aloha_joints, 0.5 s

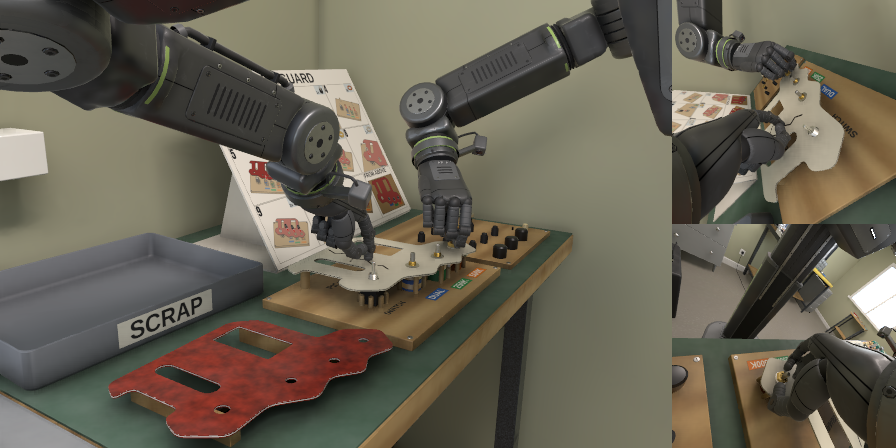R joints 81 26 -113 67 133 -80 -121, 463 -123 30, -7 4 -100, -86 50 8, 10, tips 15 23 90, 14 56 91, 6 36 59, -8 33 53, -18 33 48. L joints 73 43 -103 107 55 -32 9, 473 59 35, 14 0 -99, -38 92 -5, 0, tips 27 -66 80, 24 -92 101, 5 -33 54, -8 -32 50, -19 -32 46. Torso joints 791. Base. Camera -68 461 273, 78 -57 -26, -59 -81 1
[1.273, 0.747, -1.799, 1.876, 0.965, -0.552, 0.161, 0.00, 0.027, -0.066, 0.080, 0.024, -0.092, 0.101, 0.005, -0.033, 0.054, -0.008, -0.032, 0.050, -0.019, -0.032, 0.046, 1.415, 0.447, -1.974, 1.168, 2.317, -1.400, -2.119, 0.12, 0.015, 0.023, 0.090, 0.014, 0.056, 0.091, 0.006, 0.036, 0.059, -0.008, 0.033, 0.053, -0.018, 0.033, 0.048, 0.791, 0.000, 0.000, 0.000]

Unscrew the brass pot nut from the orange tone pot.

[1.274, 0.723, -1.816, 1.853, 0.965, -0.588, 0.158, 0.00, 0.027, -0.066, 0.080, 0.023, -0.072, 0.107, 0.005, -0.033, 0.054, -0.008, -0.032, 0.049, -0.018, -0.032, 0.046, 1.459, 0.712, -2.025, 1.513, 2.372, -0.818, -1.544, 0.10, 0.014, 0.024, 0.090, 0.014, 0.054, 0.091, 0.005, 0.036, 0.062, -0.008, 0.033, 0.055, -0.018, 0.033, 0.050, 0.791, 0.000, 0.000, 0.000]
